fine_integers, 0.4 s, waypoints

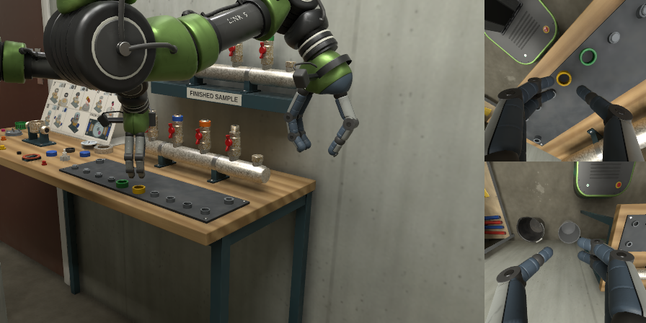R 378 -334 195, 0 0 -100, -8 100 0, 37, tips 0 -28 146, 12 27 147, -12 27 147. L 368 121 59, 0 0 -100, 76 65 0, 34, tips 0 26 146, 12 -25 147, -12 -25 146. Base. Camera -298 -688 375, 77 58 -28, 61 -79 3
37834,-33450,19531,1307,-31351,-56,3710,0,-2764,14558,1152,2656,14665,-1152,2656,14665,36760,12138,5860,-13082,-28562,-33,3359,0,2610,14565,1151,-2455,14656,-1152,-2462,14628,0,0,0

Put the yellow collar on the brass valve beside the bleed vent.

37828,-33447,19532,1306,-31354,-65,3711,0,-2792,14563,1152,2622,14698,-1151,2622,14698,36737,12023,1852,-13099,-28593,52,3317,0,2618,14561,1152,-2447,14650,-1151,-2456,14621,-18,12,1
